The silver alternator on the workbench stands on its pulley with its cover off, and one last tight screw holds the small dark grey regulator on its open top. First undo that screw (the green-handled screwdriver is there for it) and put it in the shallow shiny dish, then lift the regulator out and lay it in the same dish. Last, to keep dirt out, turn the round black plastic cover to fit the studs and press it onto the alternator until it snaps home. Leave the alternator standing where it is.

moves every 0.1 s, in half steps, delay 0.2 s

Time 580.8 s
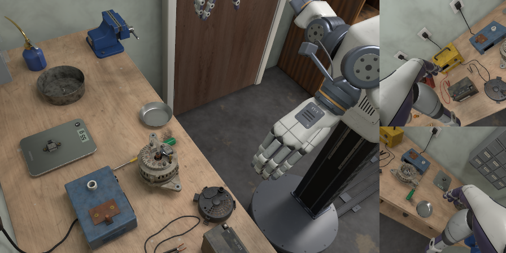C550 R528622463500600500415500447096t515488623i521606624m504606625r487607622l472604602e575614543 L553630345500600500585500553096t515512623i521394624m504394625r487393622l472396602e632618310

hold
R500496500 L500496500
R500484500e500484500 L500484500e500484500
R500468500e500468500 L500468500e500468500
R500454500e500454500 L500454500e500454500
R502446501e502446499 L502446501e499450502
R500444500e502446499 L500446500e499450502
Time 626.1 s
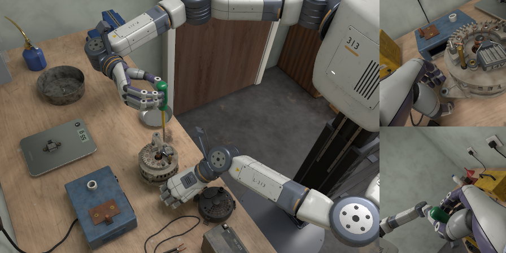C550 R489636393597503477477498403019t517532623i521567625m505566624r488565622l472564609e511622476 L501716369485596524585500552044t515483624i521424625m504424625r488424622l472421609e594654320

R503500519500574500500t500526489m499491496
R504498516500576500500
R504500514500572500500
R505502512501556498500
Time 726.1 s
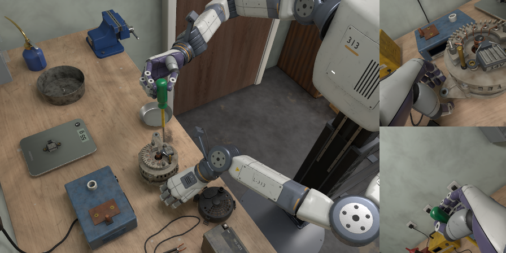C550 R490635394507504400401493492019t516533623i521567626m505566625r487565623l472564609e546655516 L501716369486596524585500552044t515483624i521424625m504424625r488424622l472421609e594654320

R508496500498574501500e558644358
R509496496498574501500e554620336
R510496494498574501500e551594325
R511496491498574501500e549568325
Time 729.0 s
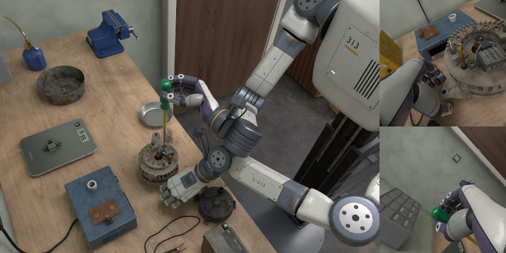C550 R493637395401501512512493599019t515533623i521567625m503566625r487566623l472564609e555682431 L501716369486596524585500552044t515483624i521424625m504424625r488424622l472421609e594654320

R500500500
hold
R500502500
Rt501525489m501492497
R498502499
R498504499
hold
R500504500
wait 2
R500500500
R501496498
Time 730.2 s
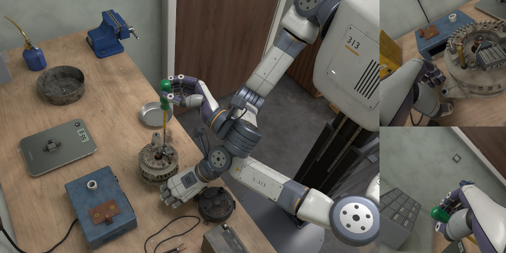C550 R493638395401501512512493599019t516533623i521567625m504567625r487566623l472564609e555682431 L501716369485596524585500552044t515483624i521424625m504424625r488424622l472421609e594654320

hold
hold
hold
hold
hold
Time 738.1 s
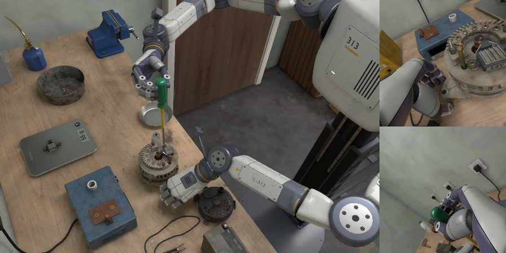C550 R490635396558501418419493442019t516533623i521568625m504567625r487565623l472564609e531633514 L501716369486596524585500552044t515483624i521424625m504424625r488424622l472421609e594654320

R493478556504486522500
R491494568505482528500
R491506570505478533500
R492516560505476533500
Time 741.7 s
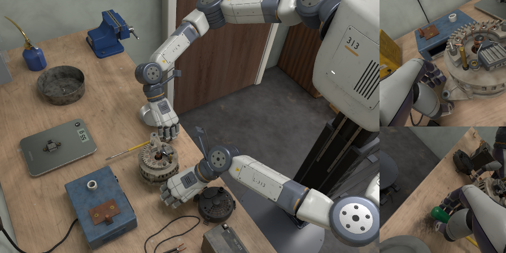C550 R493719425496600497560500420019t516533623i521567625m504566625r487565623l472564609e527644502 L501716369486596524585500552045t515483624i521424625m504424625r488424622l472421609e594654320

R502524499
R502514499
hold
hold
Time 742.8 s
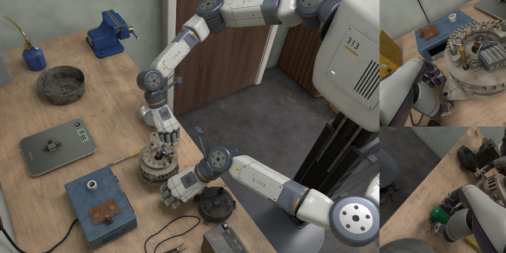C550 R494725424496600497560500420024t516530623i521570625m504569625r487567623l472566609e528648500 L501716369485596524585500552044t515483624i521424625m504424625r488424622l472421609e594654320

Rm500501501l500505500
Rm500500501
R500494500
R501482502t500498501i500501500m500502500r500501500l500502500
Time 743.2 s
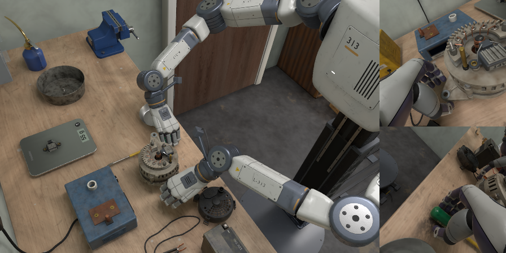C550 R494725424496600497560500420038t515521624i521574625m504573625r488575622l473576609e528648500 L501716369485596524585500552044t515483624i521424625m504424625r488424622l472421609e594654320

R502464507
R502448515t500496500i500503500m500503500r500503500l500504500
R498436529
R495432540t500496500i500504500m500503500r500504500l500503500
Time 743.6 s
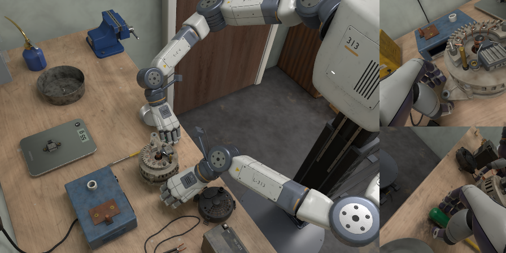C550 R494722425496600497560500420041t515519625i521575625m504575625r488575622l473577609e528646501 L501716369486596524585500552044t515483624i521424625m504424625r488424622l472421609e594654320

R492438545t500498500
R492450543t500498500m500502500l500502500
R493466531
R497480520
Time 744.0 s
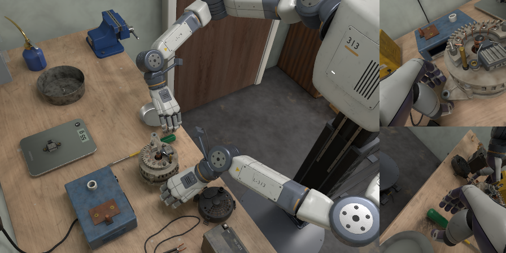C550 R493709432495600497560500420048t515515624i521578625m504578626r488579622l473581609e529638509 L501716369485596524585500552044t515483624i521424625m504424625r488424622l472421609e594654320

R497490510
hold
hold
hold
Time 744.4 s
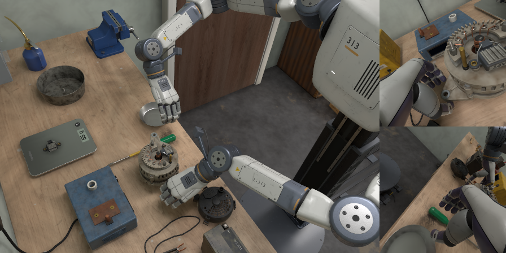C550 R492704437496600497560500420049t515514624i521579625m504579626r488580622l473582609e531635512 L501716369485596524585500552044t515483624i521424625m504424625r488424622l472421609e594654320

Rt500499500i500502500
Rt500494501i498508501m500490495r500494498l500498500
Rt500484501i496517501m501474480r501477488l502483498
Rt500478499i495522498m502468461r502465468l505464484
Rt500480498i496517497m502478458r502468455l506461462
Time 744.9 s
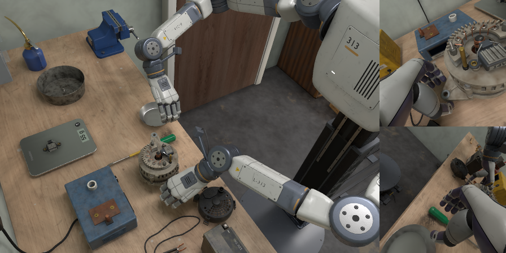C550 R492704437496600497560500420055t515507625i519588627m504566618r488570618l473577609e530635512 L501716369485596524585500552044t515483624i521424625m504424625r488424622l472421609e594654320

Rm501491471r502485459l504477456
Rl501493471
Rm500499496
hold
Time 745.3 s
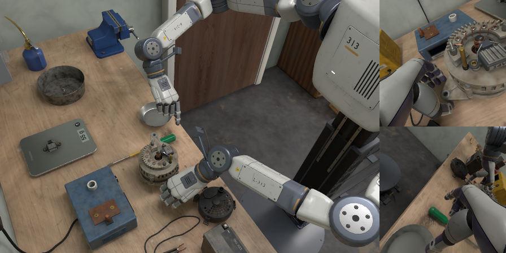C550 R492704437496600497560500420071t515488623i515605624m506544576r490540569l479539565e530635512 L501716369485596524585500552044t515483624i521424625m504424625r488424622l472421609e594654320

Rr500500499l501500498
hold
Rl501500498
Rt500508502i499493502l500501498
R499492496500502500500t501516501i500482498
R501480490500506500500t500515499
R500460477500514500500t500511496i500488492
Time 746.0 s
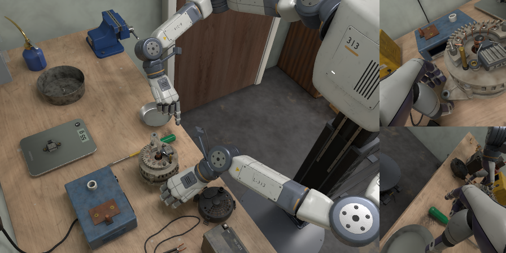C550 R492704437496600497560500420065t515492624i515601625m506543575r490540566l479539560e530635512 L501716369485596524585500552044t515483624i521424625m504424625r488424622l472421609e594654320

R499440465500520500500t500509490i501488484
R500418454500528500500t501511484i501489486
R500408448500532500500t501510486i501491491
R501412451500530500500t501511492i501491499
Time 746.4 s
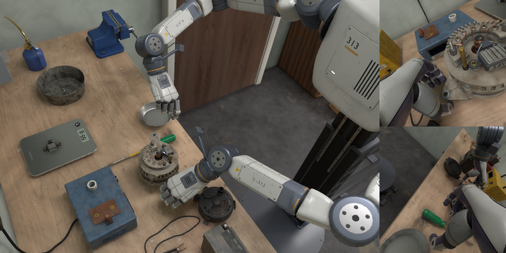C550 R492695432496600497551500414036t516509618i516578612m506543575r490540566l479539560e530632512 L501716369486596524585500552044t515483624i521424625m504424625r488424622l472421609e594654320

R500422456500526500500t501510497i502488500
R501442467500520500500t501512499i501489500
R500464479500512500500i501495500
R499482489498506499500i500497500
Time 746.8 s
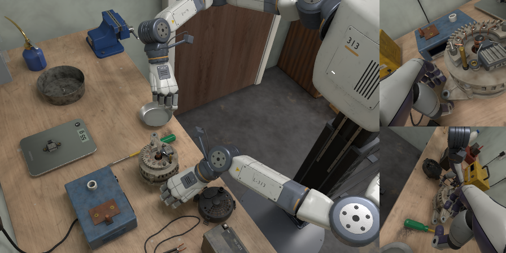C550 R492679423495600499535500406019t517521607i517568608m506543575r490540566l479539560e529629512 L501716369485596524585500552044t515483624i521424625m504424625r488424622l472421609e594654320

Rt500504500i500499500
Rt500500499i501492497m500500499r500500499l500500499
Rt500498500i500499500m500501500r500500499
Rt501503498i501496498m500500499
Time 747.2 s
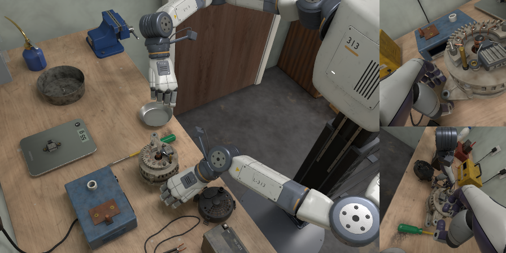C550 R492674420495600498529500404007t517531606i518562608m506543574r490540566l479539560e528629511 L501716369486596524585500552044t515483624i521424625m504424625r488424622l472421609e594654320

R501500498t500502501i499503501m500500501r500500501
R502498494498498501500t500504499i500497499m500500499r500501500
R507494483492496500500t499500501i499502501m500500501r500500501l500500501
R510488472484494500500t500500501
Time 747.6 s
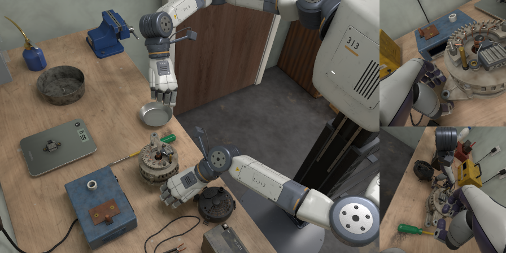C550 R492674420495600498530500404004t518533606i518559607m506543574r490540566l479539559e528629511 L501716369485596524585500552044t515483624i521424625m504424625r488424622l472421609e594654320

R514480458475492499500m500500501
R517472447467490499500e499502498
R517462438459490499500e497502495
R515452431454494500500e497502495
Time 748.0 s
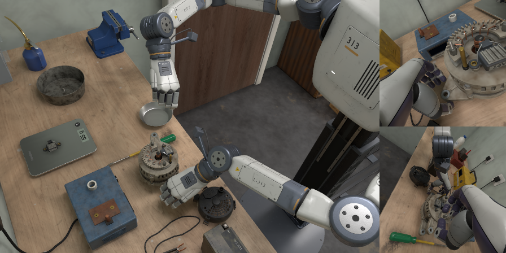C550 R494672415495599488533490406004t518533607i518560607m506543575r490540566l478539560e528630511 L501716369486596524585500552044t515483624i521424625m504424625r488424622l472421609e594654320

R514444427448498500500e499508496
R508436425444502501500e498508493
R499430427443508503500e498510493
R488424432443514503500e496512491
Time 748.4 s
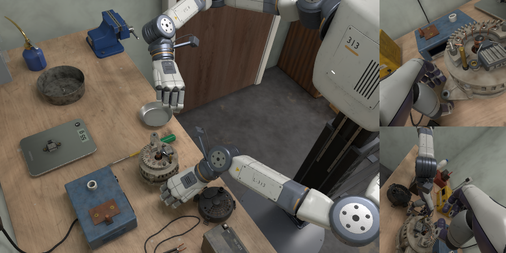C550 R497661398496589455537459417004t518533607i518561607m506543575r490540566l478539560e527631509 L501716369486596524585500552044t515483624i521424625m504424625r488424622l472421609e594654320

R477424440446522502500e496512491
R464432451451530499500e496510491
R453442460458538495500e497514489
R442458469467544493500e497514489
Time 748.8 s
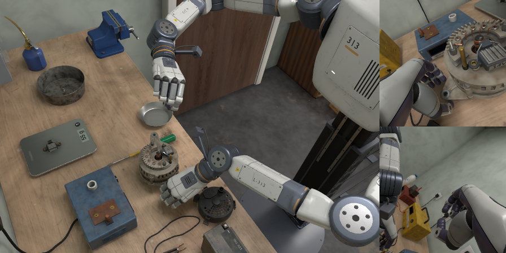C550 R494646384488566426530432434004t518533607i518561607m506543575r490540566l478539560e526632507 L501716369486596524585500552044t515483624i521424625m504424625r488424622l472421609e594654320

R437480480478548490500e499518489
R434506490492550485500e499518489
R440528500505548481500
R448550508517546476500e499516489
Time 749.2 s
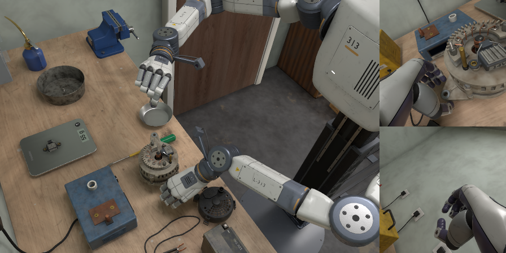C550 R482638379468552421507418443004t518533607i518561607m506543575r490540566l478539560e526635505 L501716369485596524585500552044t515483624i521424625m504424625r488424622l472421609e594654320

R462568516525542470500e502520492
R483582524532536465500e504518495
R502584532537528465500e504514499
R516580538539522465500e504510501
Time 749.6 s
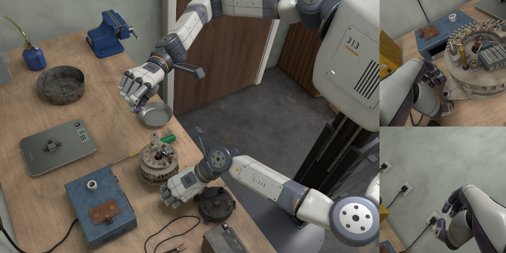C550 R472649381458568440475427436004t518533607i518561607m506543575r490540566l478539560e526638503 L501716369486596524585500552044t515483624i521424625m504424625r488424622l472421609e594654320

R526572540537516465500e504508501
R534564541536512466500e504506501
R539552540533508470500e504506501
R539544538530506473500e503506503
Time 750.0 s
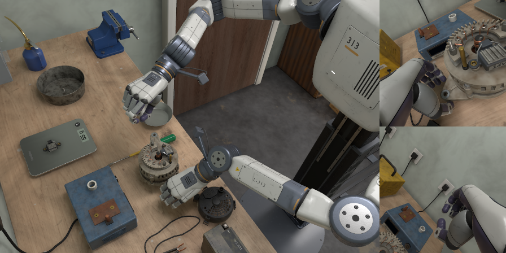C550 R475664389468587462453451427004t518533607i518561607m506543575r490540566l478539560e526640504 L501716369486596524585500552044t515483624i521424625m504424625r488424622l472421609e594654320

R538536535525504476500e503504503
R533528532522504479500e501502502
R528520526517502484500e502502501
R520514518513500489500e501502502
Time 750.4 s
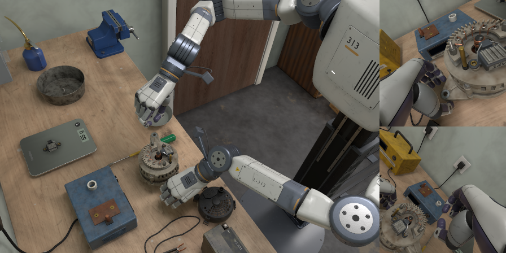C550 R484674398486598483441479422004t518533607i518561607m506543575r490540566l478539560e527641505 L501716369486596524585500552044t515483624i521424625m504424625r488424622l472421609e594654320

R513510512508500492500e501502498
hold
hold
R500500500
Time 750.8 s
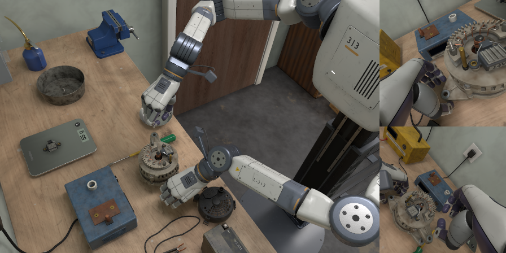C550 R488677402493599491440489421004t518533607i518561607m506543575r490540566l478539560e528641505 L501716369485596524585500552044t515483624i521424625m504424625r488424622l472421609e594654320

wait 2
R501506496500502500500
R502516492500506500500
R505532483500514500500
R506544477500520500500
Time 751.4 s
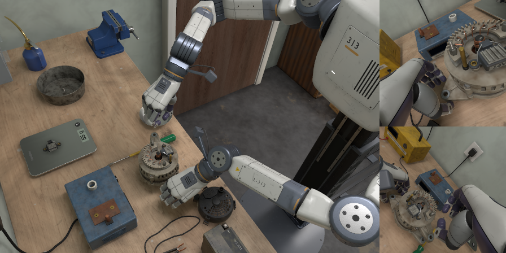C550 R489678401493599492439489422004t518533607i518561607m506543575r490540566l478539560e528642504 L501716369485596524585500552044t515483624i521424625m504424625r488424622l472421609e594654320

R507548475500520500500
R506548479500516500500
R504544485500512500500
R503538490
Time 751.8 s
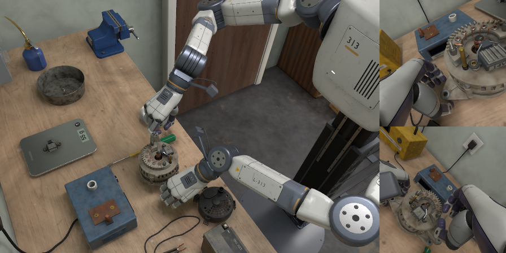C550 R490686397493599492430490429004t518533607i518561607m506543575r490540566l478539560e528649499 L501716369486596524585500552044t515483624i521424625m504424625r488424622l472421609e594654320

R501532496
R501524498
R500514500
hold
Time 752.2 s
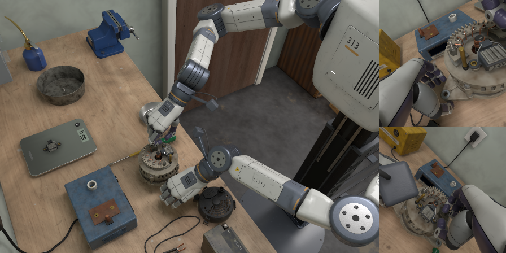C550 R490693395493599493427490432004t518533607i518561607m506543575r490540566l478539560e529653497 L501716369486596524585500552044t515483624i521424625m504424625r488424622l472421609e594654320

hold
R500500500
hold
R500504500
R502508501
R504512501
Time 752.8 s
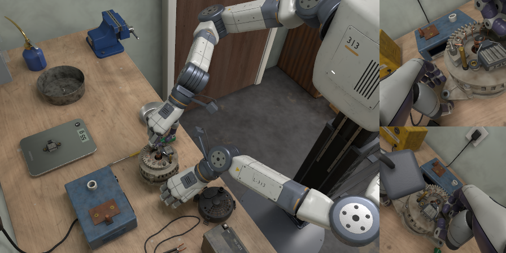C550 R490695395493599493427490432004t518533607i518561607m506543575r490540566l478539560e529653497 L501716369485596524585500552044t515483624i521424625m504424625r488424622l472421609e594654320

R502512501
R500512500
R498510499
R498508499
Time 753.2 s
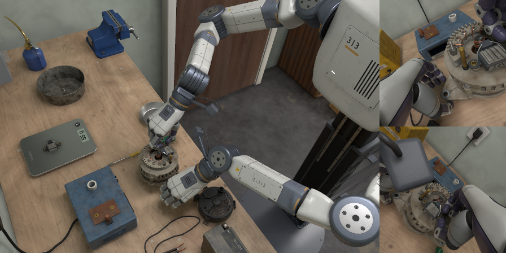C550 R490697395493599493427490432004t518533607i518561607m506543575r490540566l478539560e530654497 L501716369485596524585500552044t515483624i521424625m504424625r488424622l472421609e594654320

hold
hold
Rt500505500i501496501
hold
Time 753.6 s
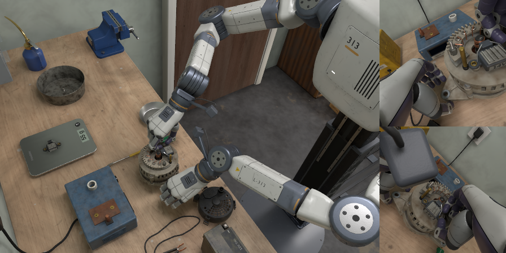C550 R490698395492599493427489432004t518533607i518561607m506543575r490540566l478539560e530654497 L501716369485596524585500552044t515483624i521424625m504424625r488424622l472421609e594654320

Ri501495500
Rt500498499i500494499
Ri500499499
Rt500501498i500497498m500500498r500500499l501500499
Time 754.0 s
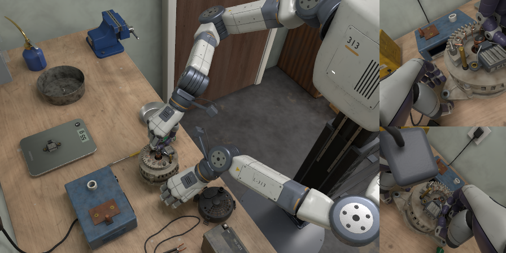C550 R490698395492599493427489432000t518536607i519557609m506543575r490540566l478539560e530654497 L501716369485596524585500552044t515483624i521424625m504424625r488424622l472421609e594654320

Rt500503498m500500497r500500497l501500497
Rt500503499i500498499m500500497
Rm500500497r500500497l500500497
Ri500498499m500500497r500500497l500500498
